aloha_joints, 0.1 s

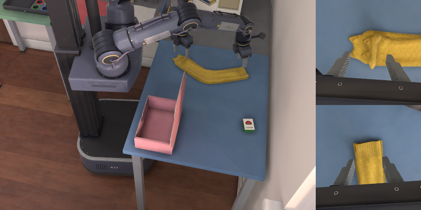R joints -18 76 -2 44 -22 57 14, 670 -4 93, 16 3 -99, 22 -98 0, 54. L joints -32 51 -18 120 -16 14 82, 374 78 56, 5 -5 -100, 74 -67 6, 70. Torso joints 558. Base. Camera 314 -1235 1257, -3 63 -78, 100 5 0
[-0.550, 0.888, -0.306, 2.094, -0.275, 0.251, 1.435, 0.64, -0.306, 1.332, -0.031, 0.776, -0.382, 0.995, 0.252, 0.49, 0.558, 0.000, 0.000, 0.000]

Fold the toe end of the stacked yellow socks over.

[-0.517, 0.964, -0.313, 2.085, -0.279, 0.177, 1.424, 0.64, -0.305, 1.333, -0.031, 0.774, -0.382, 0.996, 0.251, 0.49, 0.558, 0.000, 0.000, 0.000]
